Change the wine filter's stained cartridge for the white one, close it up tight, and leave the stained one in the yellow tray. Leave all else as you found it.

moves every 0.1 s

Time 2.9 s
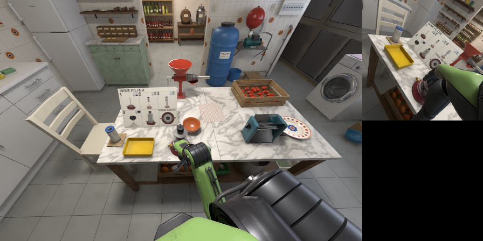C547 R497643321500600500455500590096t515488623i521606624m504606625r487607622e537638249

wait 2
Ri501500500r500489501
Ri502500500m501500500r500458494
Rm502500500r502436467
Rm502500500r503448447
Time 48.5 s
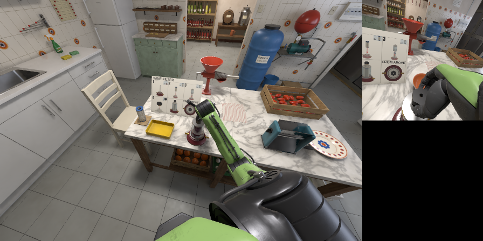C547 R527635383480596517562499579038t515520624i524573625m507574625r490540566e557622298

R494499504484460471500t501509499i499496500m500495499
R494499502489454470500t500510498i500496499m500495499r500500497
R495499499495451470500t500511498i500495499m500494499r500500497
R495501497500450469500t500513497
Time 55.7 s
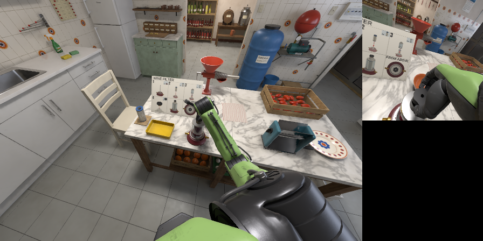C547 R527635383479596518563499578038t515520624i524574625m507573625r490540566e557622298

R502500498505509508500t500499500i500496500m500501500
Rt500503500i500499500m500498500
Rt501509498i499496499m500495499r500501498
R499499500499498499500t501513497i499496499m500494498r500500497
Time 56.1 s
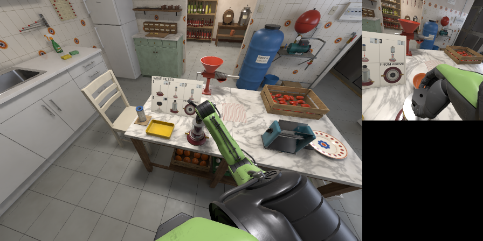C547 R527635383474593525569500573037t515521624i524573625m506573625r490540565e559623296

R499498501495493494500t501510498m500496499
R498498502491487488500t501510498i500495499m500495499r500500497
R497499503489482485500r500500497
R497498502490481485500t501511498i499493499m500493498
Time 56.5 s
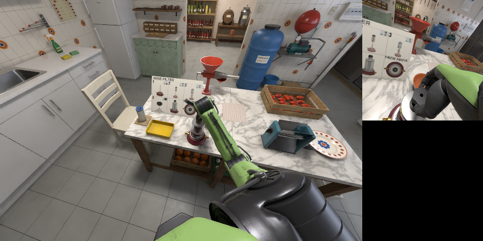C547 R527635383485598511556499583035t515522624i524573625m506572625r490540561e555621300

R499494501494488491500t501512498r500501497
R500489500498496496500
R500485499499500499500t500513497r500501497
R500482499500502500500i499493499
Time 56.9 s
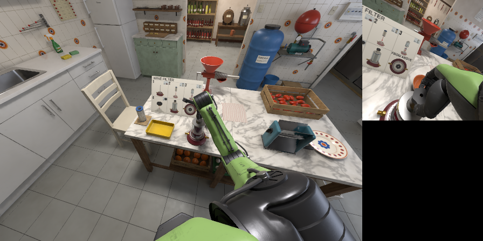C547 R527631383493600504547500588035t515522624i523573625m506572625r490541558e552620304

R500481500t500514497r500501498
R500483500500501500500
R500489500i499492499m500493498r500501499
Rr500501499
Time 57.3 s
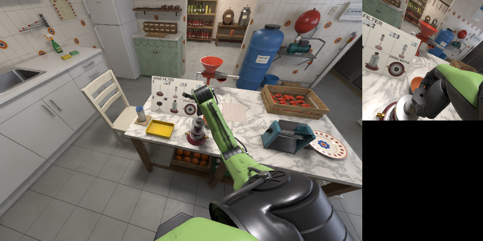C547 R527625383493600504548500588035t515522624i523572625m506572625r490542556e551617307

Rt501515497
hold
R500500500500501501500t501516497
R502500501502505503500i499492498m500492498
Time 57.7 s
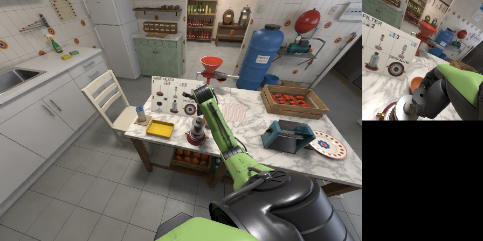C547 R527625383493600504549500587035t515522624i523572626m506572625r490543556e551617307

R504499502504509505500
R507499502506513507500
R509500502507515508500
R511501503507515508500
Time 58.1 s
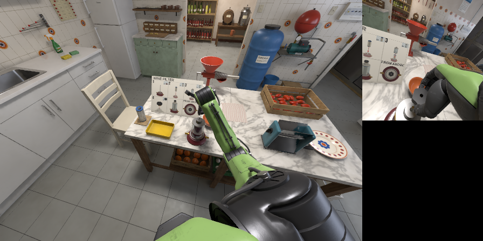C547 R529625385485598514563499578035t514522624i523572625m507571625r490543556e555618306

R513502503507515508500
R519505503507515506500
R526511503505515504500
R536521503503515501500
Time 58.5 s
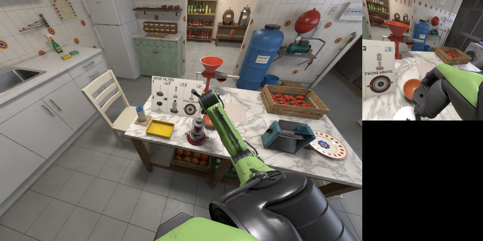C547 R537627387480594527579499562035t514522624i523572625m507571625r490543556e562617303

R542530503501515500500
R544537501500515499500
R544541499499515499500
R543543498500513499500
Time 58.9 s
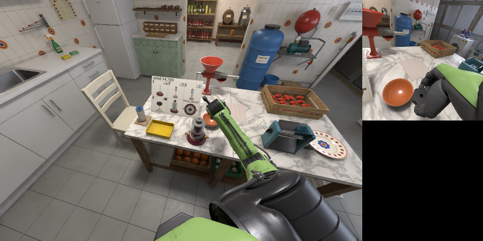C547 R555642388487594530590499543035t514522624i523572625m507571625r490543556e571616297

R541543498500511500500t502517496
R540544497500509500500
R538545496500506500500
R533547495500500499500
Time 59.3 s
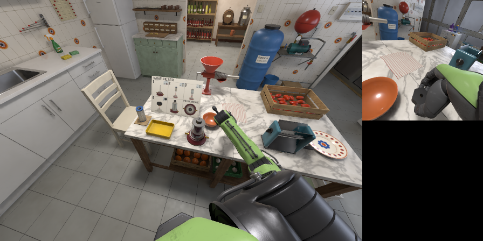C547 R572661387491594532595499531035t515522624i523572625m507572625r490543556e576616293

R528547496500495499500
R517542497501491500500
R507536499501488500500
R501526499500490500500
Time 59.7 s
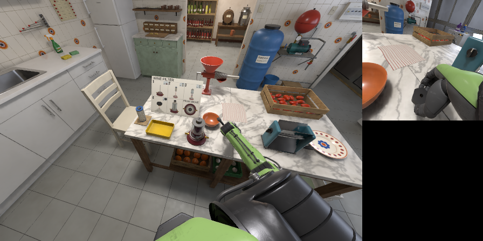C547 R580680386487594531591499542035t515522624i523572625m507572625r490543556e577618289

R500517500500493500500
R500511500500495500500
R500508500500496500500
R500504500
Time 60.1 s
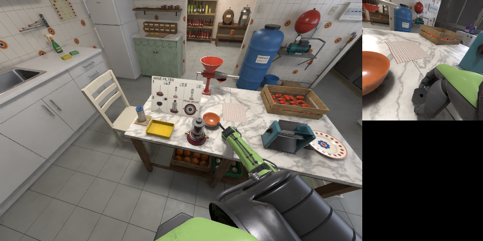C547 R580686386485594530587499549035t515522624i523572625m507572625r490543556e575619288

hold
hold
Rt501512498i500494499m499494499
Rt500504500i500498500m500498500
Rt500499500i500501500m500501500
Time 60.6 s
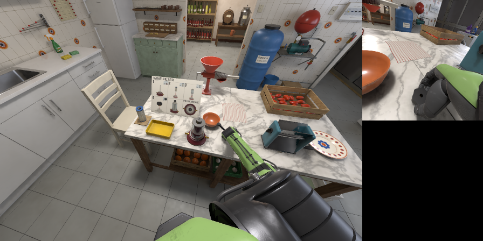C547 R580686386485594530587499550036t515521625i524573625m506572626r490543556e575619289

Rt500498500i500502500m501502500
Rt500497500i500503500m500503500
Rt500496500i500504500m500504500
Rt500495500i500504500m500505500r500498504
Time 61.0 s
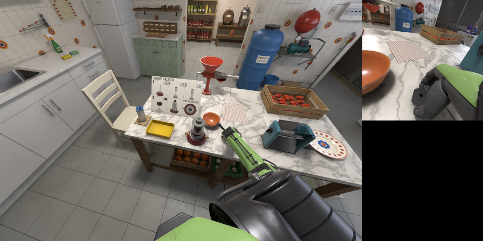C547 R580686386485594530587499550043t514518625i524576625m507576626r490543556e575619288

Rr500499505
Rr500499505
Rr500499506
R500498500t501497500i500503500m500503500
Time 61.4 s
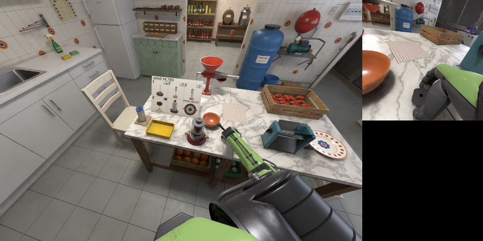C547 R580686386485594530587499550049t514515625i524578625m507579626r490541563e575619288

R500490499500504500500t501496500i500504500m500504500r500499504
R501479497500509500500
R501471496501513500500t500490500i500510500m500510500
R500468495502515501500t500483500i500517500m500517500r500500501
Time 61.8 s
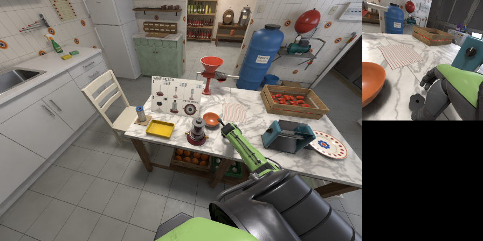C547 R580677385489594533593499537064t515508625i524586626m507587626r490540565e578618288

R495471495506513503500t500479499i500520500m500521500
R491475496510509506500
R487478496513505508500i500506499
R484478495514501509500
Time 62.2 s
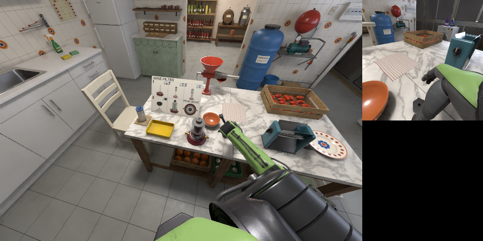C547 R576666383485586548597503526096t515490624i524603625m507604626r490540566e583616285

R481478494514497508500
R478477493513492508500
R476476491511489506500
R474476490509486505500
